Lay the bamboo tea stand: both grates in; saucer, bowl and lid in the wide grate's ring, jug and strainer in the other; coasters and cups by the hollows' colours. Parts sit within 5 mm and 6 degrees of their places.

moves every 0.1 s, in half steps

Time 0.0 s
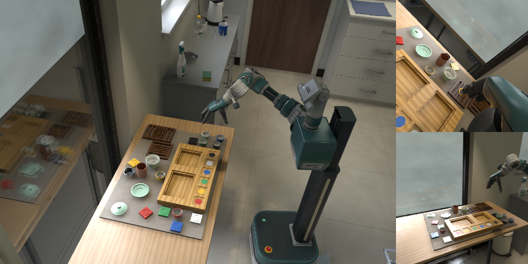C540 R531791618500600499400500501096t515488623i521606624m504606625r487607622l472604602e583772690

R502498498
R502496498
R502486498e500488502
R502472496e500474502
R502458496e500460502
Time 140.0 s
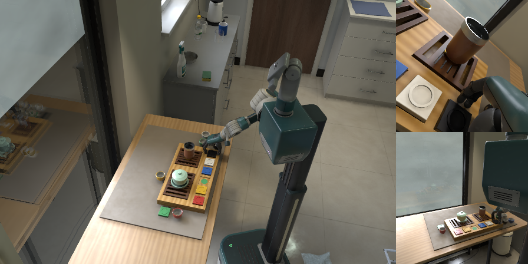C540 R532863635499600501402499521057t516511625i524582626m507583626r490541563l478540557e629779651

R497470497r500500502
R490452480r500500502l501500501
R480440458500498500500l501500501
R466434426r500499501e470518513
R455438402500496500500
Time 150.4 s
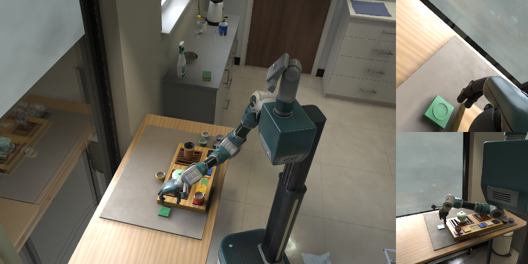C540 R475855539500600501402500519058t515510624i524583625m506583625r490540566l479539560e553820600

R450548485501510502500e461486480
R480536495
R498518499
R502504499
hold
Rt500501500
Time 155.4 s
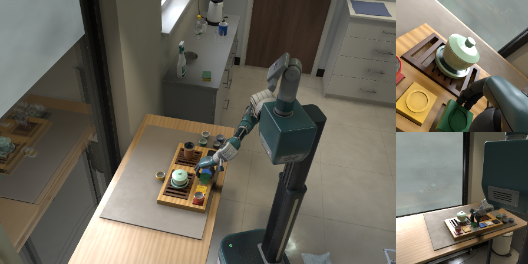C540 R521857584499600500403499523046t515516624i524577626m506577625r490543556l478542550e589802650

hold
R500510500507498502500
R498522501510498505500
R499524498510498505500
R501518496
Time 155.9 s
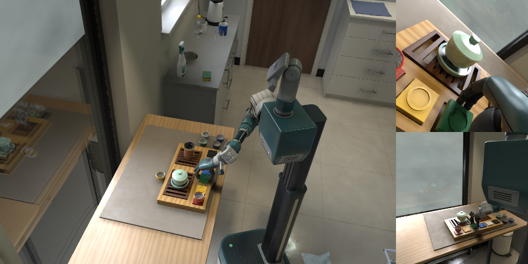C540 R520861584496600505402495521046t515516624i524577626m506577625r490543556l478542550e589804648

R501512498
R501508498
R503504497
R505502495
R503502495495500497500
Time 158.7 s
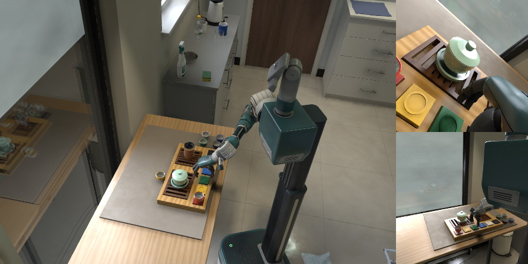C540 R518854584499600501401499516060t514508624i524582626m506582626r490542558l478541552e585799652

R427398508500454500500t501503500l501499506e411416567
R405410510500442500500r500500504
R392432514500436500500r500500502l501499504
R384460516498436499500t500501500r500500502l500500502
R380488518498436499500l500500501
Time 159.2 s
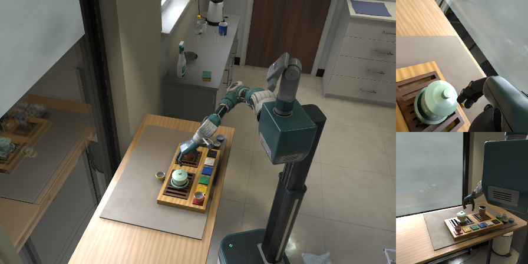C540 R494834588500600501406500466057t515511624i524582626m506582626r490541564l479539559e562777665

R385516518498438501500r500499501
R397540517499442502500r500499501
R407558516497448503500
R416576513496452501500
R429584512498458501500
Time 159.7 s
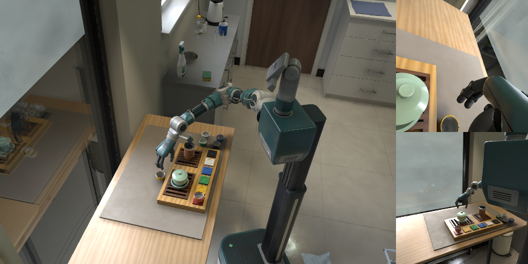C540 R467845593500600499434499425056t515511624i524582626m506582626r490540566l479539559e547779658

R456574506501470502500
R480552502501482502500
R496526499501492502500
hold
hold
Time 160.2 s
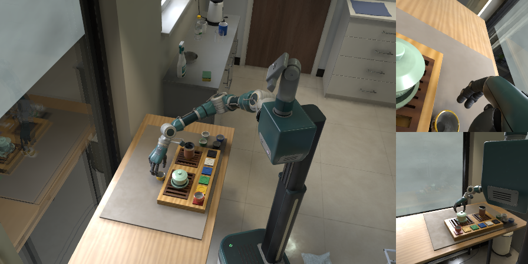C540 R460857594499600499446499416056t515511624i524582626m506582626r490540566l479539559e542787650

hold
R502514499
R504530499
R504540499
R502538499
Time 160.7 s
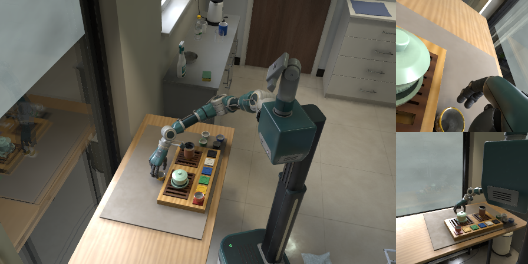C540 R460862594500600499446499416056t515511624i524582626m506582626r490540566l479539559e542789648

R502530499
R504520499
R504510499
hold
hold
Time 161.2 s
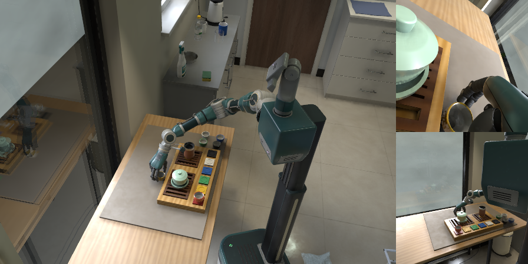C540 R460867594499600499446499416056t515511624i524582626m506582626r490540566l479539559e542791646

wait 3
R501496498
hold
hold
R504498499
hold
Rt500503500i500497500m500497500
Rt500508500i500492500m500491500
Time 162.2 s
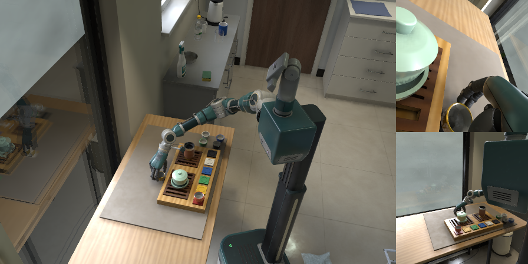C540 R461867594499600499446499416053t515512624i524581626m506581626r490540566l479539559e542791646

Rt500501500i500499500m500499500
Rt500509499i499496499m500496499r500500499l500500499
Rt500501500i500497500m500497500r500500501l500500501
Rt500504500i500495500m500495500
Rt500499500i501500500m501500500r500500501l500500501
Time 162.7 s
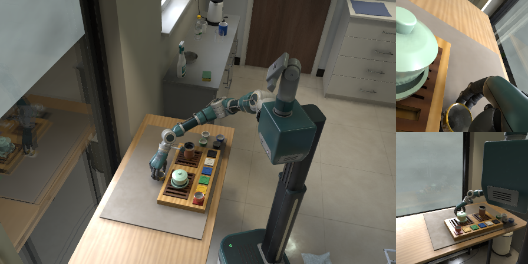C540 R460867594499600499446499416043t515517624i524576626m506575626r490540566l479539560e542791646

Rt501512498i499496499m500496498r500501498l500500499
Rt502523495i499491498m500492497r500500497l501500497
Rt503529492i498487497m499488496r500500497
Rt502527493i499486498m500488497r500500497l501501497
Rt503527493i498484497m500486496r500500497
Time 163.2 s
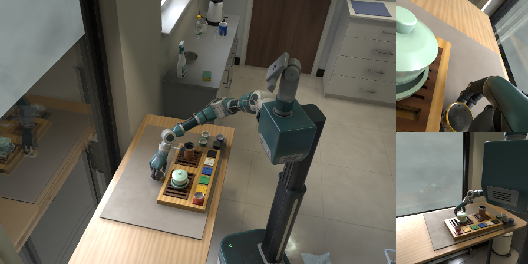C540 R461867594499600499446499416039t515521624i524576625m506574625r490540562l479540557e542791646

Rr500500497l500500498
Rr500500497l500500498
R503500497i499486497m500488497l500500498
Rt503526493r500501497l500501498
R503498497
R503486497t502525494i498487498m500489497l500501498
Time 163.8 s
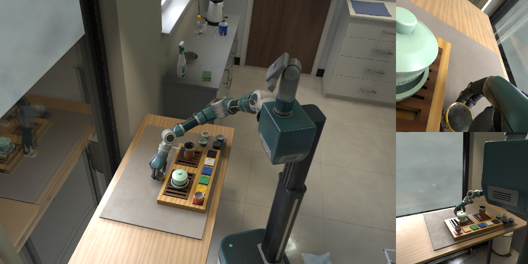C540 R461867594499600499446499416039t515520624i524575625m506574625r490541558l479541553e542791646

R503470497501502502500t502524494r499501498l500501498
R507442496501510502500i498488498
R519418493500520500500t503523494
R534398486500532500500m499490497r500502499
R550390479500542500500t502522495
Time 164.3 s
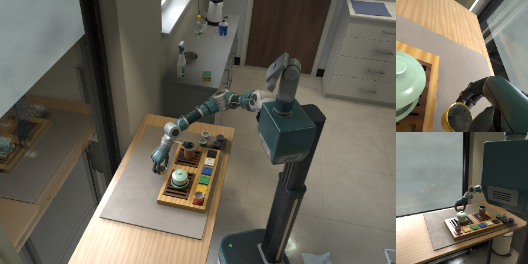C540 R464851592499600499435499424039t515520624i524575626m506574625r490542556l478542551e546783655

R567394473500550500500e544466544
R580404467499554498500e544486529
R593422461499558498500
R602442456500560500500
R610476450500560500500
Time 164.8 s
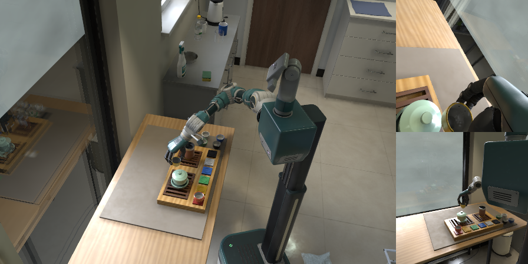C540 R486829584498600500407498463039t515520624i524575625m505574625r490543556l478542551e556780662

R614504447499560498500
R609536446501558498500
R599560445501552498500
R581576450501544498500
R563582459501534498500
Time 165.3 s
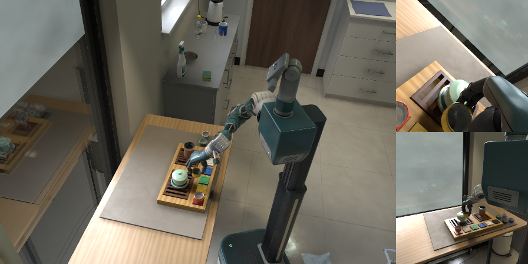C540 R511838571498600500401498510039t515520624i524575625m505574625r490543556l478542551e568805645

R540570472502524499500
R522552483502514499500
R509528493
hold
hold
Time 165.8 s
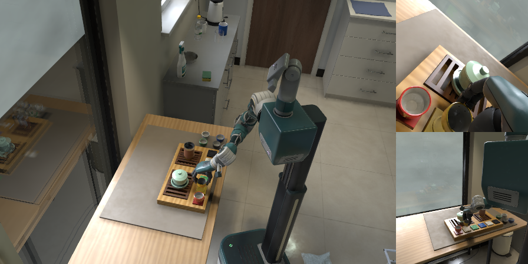C540 R516850568499600501402499522039t515520624i524575625m505574625r490543556l478542551e575811638

R503500497
hold
R503510497498500501500
R503518497e503494510
R504524499498502499500
R502524499
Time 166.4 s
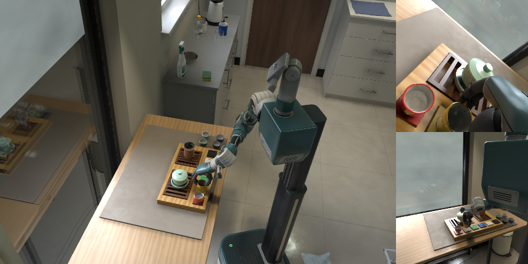C540 R517853567499600500402499522039t515520624i524575625m505574625r490543556l478542551e575811638

R504520499
R501512498
R501506498
R501504498
hold
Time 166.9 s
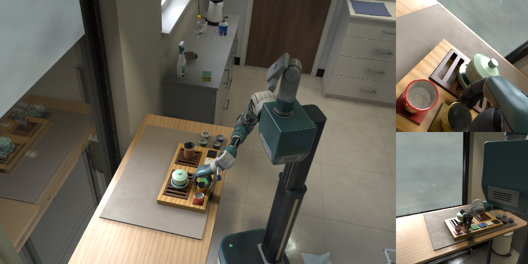C540 R517856567499600499403500523039t515520624i524575625m505574625r490543556l478542551e576811638

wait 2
Rt501512498i499494499m500495499
Rt501500500i500499500m500499500
Rt500499500i500501500m500501500
Rt500499500i500502500m500502500
Rt500499500i500503500m500503500
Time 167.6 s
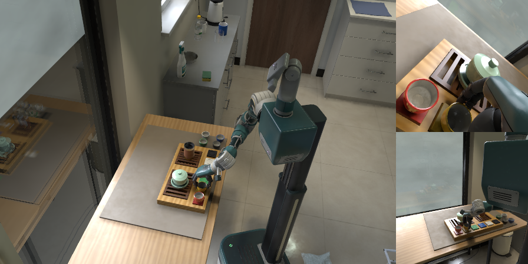C540 R517856567499600499403500523043t515518624i524577626m505575625r490543556l478542551e576811638

Rt500498500i500503500m500503500
Rt500493500i500506500m500506500r500498504l501498502
Rt500494500i500503500m501504500l501498503
Rt500496500m501503500r500498507l500498506
Rl500499505
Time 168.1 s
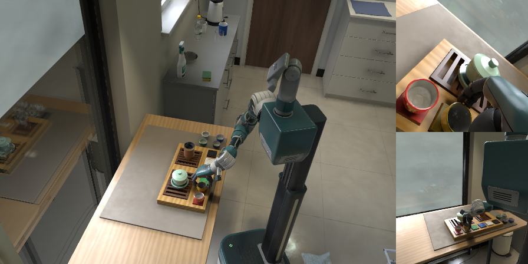C540 R517856567499600499403500523055t515512624i524582626m506581625r490541560l479540554e576811638

hold
Rr500500502
R501492498r500500502l500500502
R501480498r500500502
R502470506
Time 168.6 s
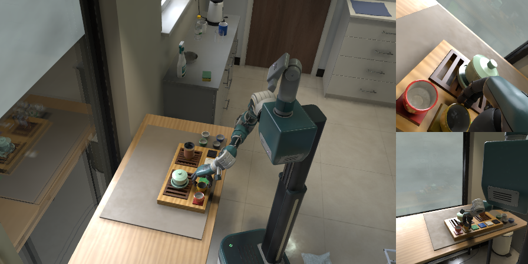C540 R517855567499600499403500523055t515511624i524582626m506582625r490541565l478539559e576811638

R504466520
R507470546l501500500
R514476579e510428587
R522484606e515394612
R528492619501500502500e515364618
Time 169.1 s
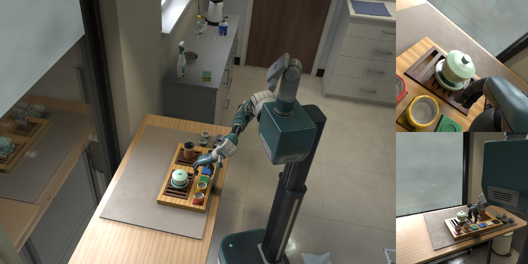C540 R519848583499600499403499523055t515511624i524582626m506582625r490541565l479539559e578797654

R531500622e504340607
R529504623e478318590
R526510621502500499500e442310565
R522514619
R514514615e370334498
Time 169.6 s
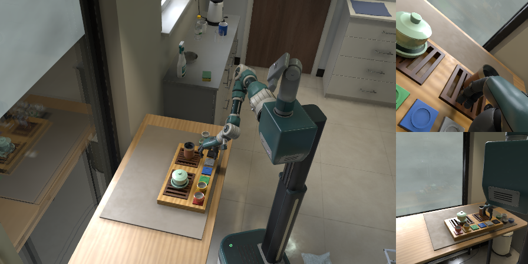C540 R526850616498600500403499523055t515511624i524582626m506582625r490541565l479539559e568752674

R506514617e382366473
R498512625502500499500e418402469
R489510630e449428475
R485508623e472452483
R482510611e496474495
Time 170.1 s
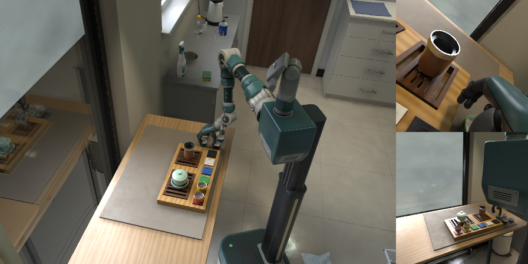C540 R524853648499600500402499522055t515511624i524582626m506582625r490541565l479539559e548728668

R480514589e519496507
R485520558
R492518531
R499510511
hold
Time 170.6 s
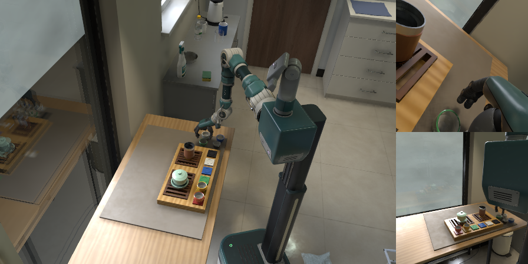C540 R520857662499600500403499522055t515511624i524582626m506582625r490541565l479539559e552729670

hold
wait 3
R499500498
hold
hold
hold
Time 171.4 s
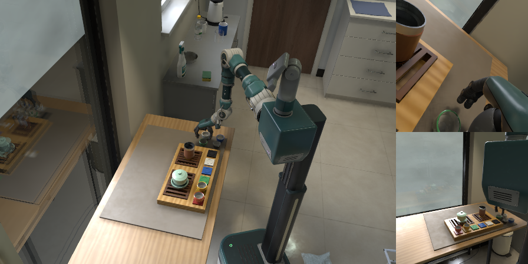C540 R520857662499600500403499523055t515511624i524582626m506582625r490541565l479539559e552729670

R502514499
R502528501
R502538501
R502538501
R501530498
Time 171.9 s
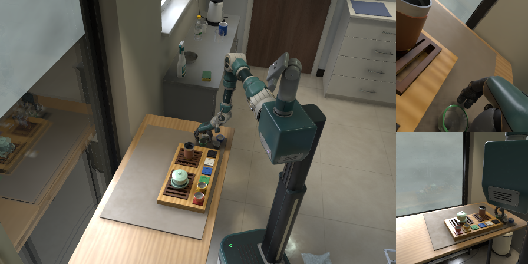C540 R520865663499600500403499523055t515511624i524582626m506582625r490541565l479539559e557737672

R501522498
hold
R501502498
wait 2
Rt500503500i500497500m500497500
Rt500509500i500492500m500492500
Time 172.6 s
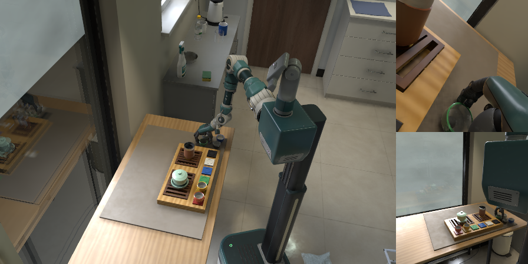C540 R520867663499600500403499523055t515512624i524581626m506581625r490541565l479539559e559741673

Rt500503500i500499500m500499500
Rt500512498i500495499m500495499r500500499l500500499
Rt500503500i500496500m500496500r500500501l500500501
R499500498t500499500i500495500l500500501
Rt500507499m500497499r500499500l500501500
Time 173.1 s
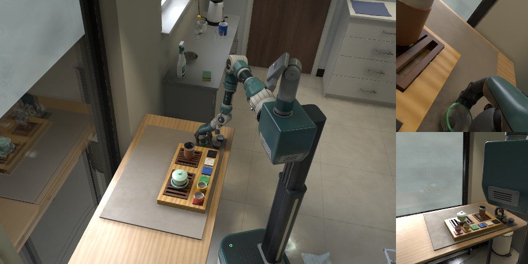C540 R520867663499600500403499523043t515517624i524576626m506575625r490541566l479539560e559741673

Rt502520496i499493499m500494498r500500497l500500497
Rt503531492i499489498m500490497l501500497
Ri499488497r500500497l501500497
Rt503529492i498484496m499486496r500500497l501501497
hold
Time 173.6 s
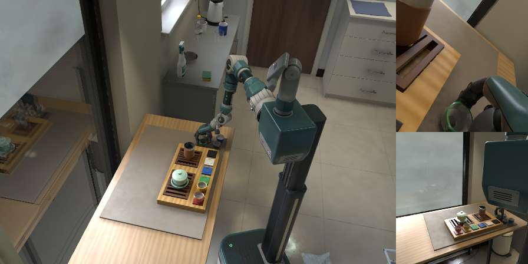C540 R520867663499600500403499523040t515521624i524576625m506575625r490540563l479539557e559741673

R501498498i498484497r500500497l500500498
Rt503528492i499485497m500487496r500500497l500500498
hold
Rt503526493i499486497m500488497r500501497l500501498
R501496498l500501498
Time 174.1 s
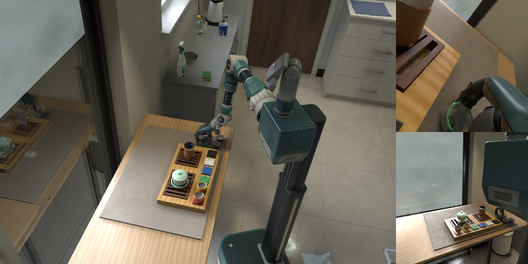C540 R520867663499600500403499523039t515520624i524575625m506574625r490540558l479540553e559741673

R501484498t502525494m500489497
R502468493t502524494i498487498r499501499l500501499
R506446471
R513430444
R518428412t503523494m500490497r500502499e456440477
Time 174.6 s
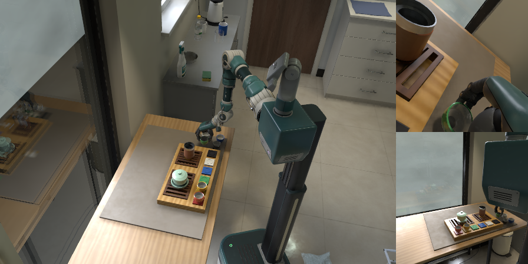C540 R522857657498600500403498523040t515520624i524575626m506574625r490542556l478542551e552730670

R523438390
R519458372
R512474368i498488497
R504488370
R498494378
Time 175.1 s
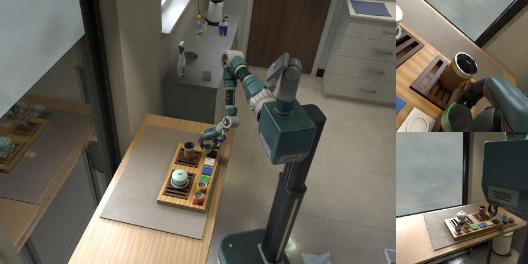C540 R526847626499600501403499523040t515520624i523576625m506574625r490543556l478542551e555735672

R493498379500500500500e602660516
R488500377t502525494i499486498m500489497e596686487
R485504373e568692454
R483504376
R484508394500498500500
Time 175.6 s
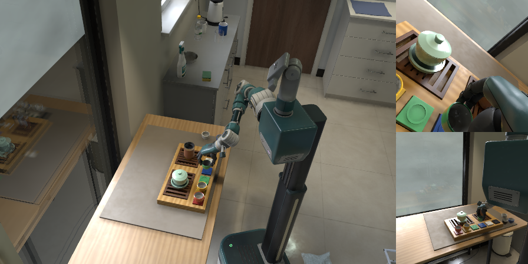C540 R523847595499600501403499523040t515520624i524575626m506574625r490543556l478542551e575782665

R489514424
R494514458t501523494i498487497m500490497
R499508484
hold
hold
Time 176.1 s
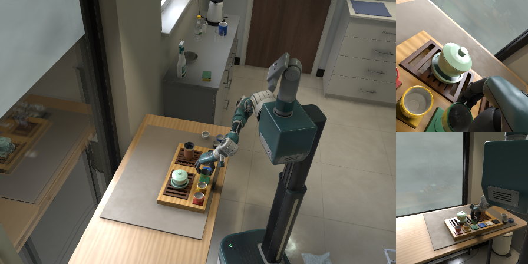C540 R521850584499600501402499522040t515520624i523575625m506574625r490543556l478542551e576796656

hold
hold
R502510499
R504520501
R504526501
R504524499
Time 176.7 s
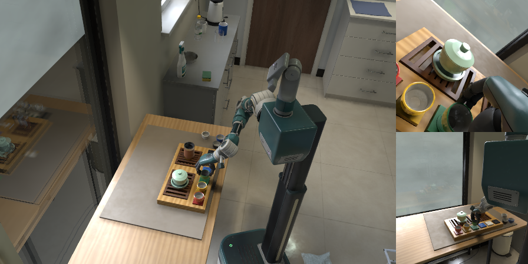C540 R521853584499600501402499522040t515520624i523575625m506574625r490543556l478542551e577796656

R501518498
R501512498
R501508498
R501506498
hold
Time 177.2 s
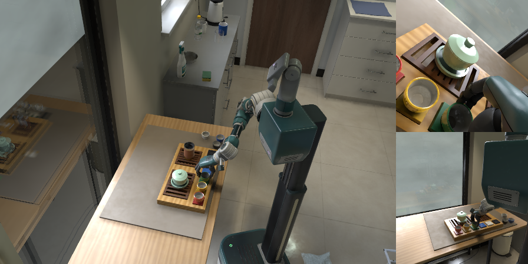C540 R521857584499600501402499522040t515520624i523575625m506574625r490543556l478542551e578797655

hold
hold
Rt501512498i499494499m500495499
Rt500499500i500499500m500499500
Ri500501500m500501500
Rt500499500i500502500m500502500
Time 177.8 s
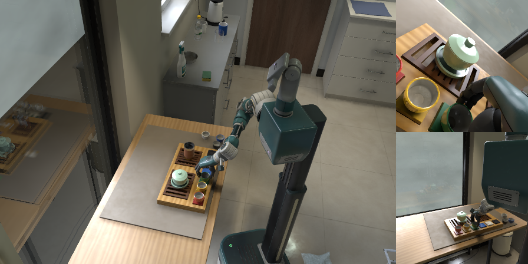C540 R521857584499600501402499522043t514518624i523577625m506575625r490543556l478542551e578797655

Rt500499500i500503500m500502500
Rt500498500i500503500m500503500
Rt500493500i500505500m500506500r500498504l501498502
Rt501494500i500503500m500505500l501497503
Rt501496500r500498507l500498506
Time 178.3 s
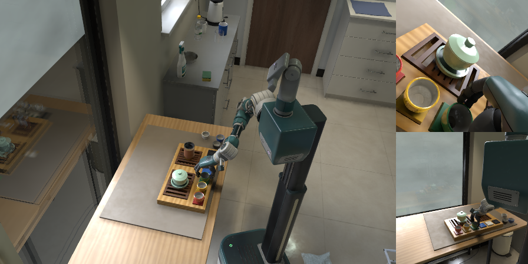C540 R521857584499600501402499522055t515512624i523582625m506582625r490541559l479539554e578797655

Rr500500504
Rr500500504l500500503
Rm501500500l501500502
R501492498r500500502
R501478498r500500502l501500502
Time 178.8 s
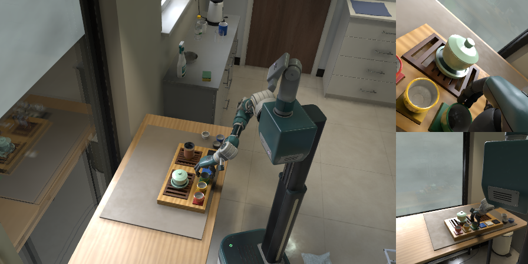C540 R521856584499600501402499522055t515511624i523582625m507582625r490541564l479539558e578797655

R502464508
R507458525r500499501l500500501e490454536
R516464556r500499501e490416561
R528480590e490366582
R535498615e476326582
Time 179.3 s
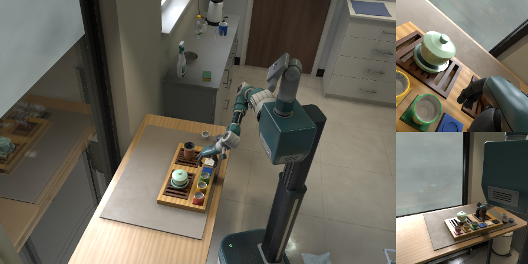C540 R524848596499600501402499522055t515511624i523582625m507582625r490540566l479539560e576780666

R538508626e445304562
R538514626e410310528
R538514626500500500500e395340497
R537516629e405378479
R539516630e428416475
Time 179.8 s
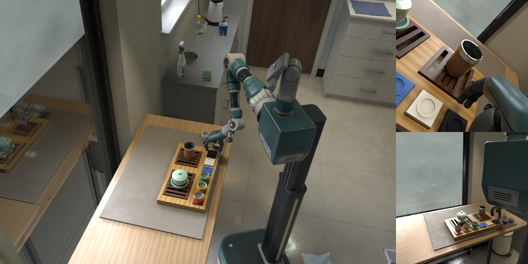C540 R535852633499600500402499522055t515511624i523582625m507582625r490540566l479539560e556737672

R540514632
R540510632
R535508609e499480498
R523504566500500500500e507492502
R512502536e509498504
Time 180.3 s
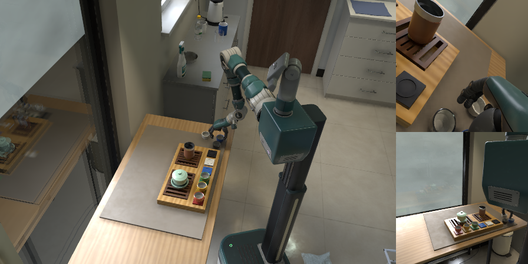C540 R542854660499600500402499522055t515511624i523582625m507582625r490540566l479539560e550729669

R510500526
R508500527e516498506
R508500527e530496510
R508502527e544496515
R509502524e546496514
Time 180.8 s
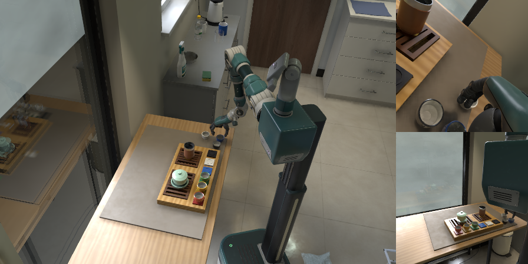C540 R544854667499600500402499522055t515511624i523582625m507582625r490540566l479539560e556728671

R507506525e548502513
R506512521e543506513
R506514521e545512512
R504510515e536512509
R502504506
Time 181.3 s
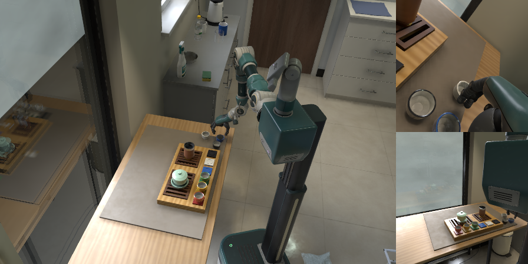C540 R546857673499600500403499522055t515511624i523582625m507582625r490540566l479539560e567729674

hold
hold
hold
hold
R502504499
R506508498
